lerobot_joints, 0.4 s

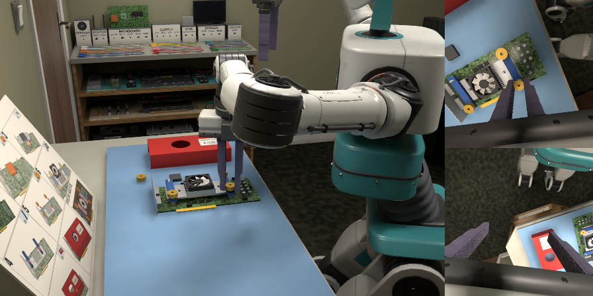R joints 145 38 -106 106 -44 98 -115, 338 -156 1126, 0 0 -100, 0 100 0, 128. L joints 110 56 -103 128 -79 86 -10, 349 210 907, 0 0 -100, -99 -16 0, 20. Torso joints 297. Base. Camera 137 1061 1393, 24 -88 -41, -97 -26 0
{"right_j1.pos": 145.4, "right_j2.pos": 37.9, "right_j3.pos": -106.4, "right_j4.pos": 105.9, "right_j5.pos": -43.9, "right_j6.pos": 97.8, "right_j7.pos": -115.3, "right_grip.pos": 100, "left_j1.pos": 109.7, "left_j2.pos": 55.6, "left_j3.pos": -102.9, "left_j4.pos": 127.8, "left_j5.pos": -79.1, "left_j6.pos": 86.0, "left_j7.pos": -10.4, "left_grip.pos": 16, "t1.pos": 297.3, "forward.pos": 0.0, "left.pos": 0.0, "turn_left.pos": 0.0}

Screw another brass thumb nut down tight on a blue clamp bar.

{"right_j1.pos": 145.3, "right_j2.pos": 37.8, "right_j3.pos": -106.4, "right_j4.pos": 105.6, "right_j5.pos": -43.9, "right_j6.pos": 97.9, "right_j7.pos": -115.3, "right_grip.pos": 100, "left_j1.pos": 107.0, "left_j2.pos": 55.9, "left_j3.pos": -100.3, "left_j4.pos": 127.9, "left_j5.pos": -80.2, "left_j6.pos": 87.2, "left_j7.pos": -62.3, "left_grip.pos": 10, "t1.pos": 296.8, "forward.pos": -0.1, "left.pos": 0.0, "turn_left.pos": 0.0}
